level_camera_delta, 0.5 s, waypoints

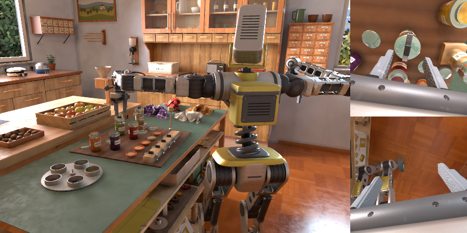R 639 327 1465, 0 100 0, 99 0 11, 110. L -310 405 1490, -2 100 2, 51 0 86, 59. Base. Camera 555, 0 28 96, 100 -1 0

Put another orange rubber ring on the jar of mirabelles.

R500500500500500500500 L632519498517536521514 B500500500
